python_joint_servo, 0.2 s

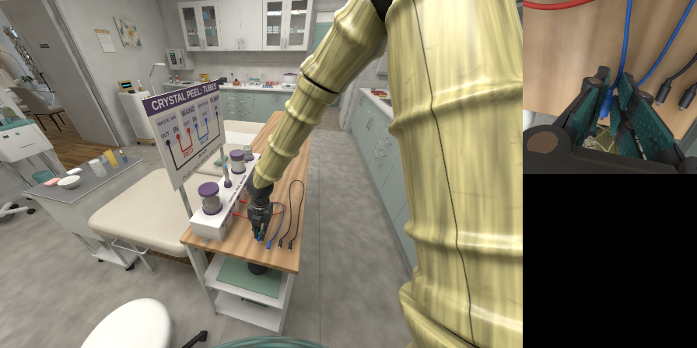R joints 145 4 21 128 -38 -24 -102, 557 -86 52, 0 -1 -100, -46 -89 1, 12. Torso joints 607. Base. Camera 137 -16 623, 81 -14 -57, -17 -99 0
arm.servo_j([2.528, 0.062, 0.359, 2.232, -0.671, -0.427, -1.773])
arm.gripper.move(0.012)
torso.move(0.607)
base.move(0.000, 0.000, 0.000)

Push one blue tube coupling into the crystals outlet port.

arm.servo_j([2.555, 0.102, 0.358, 2.159, -0.587, -0.530, -1.715])
arm.gripper.move(0.000)
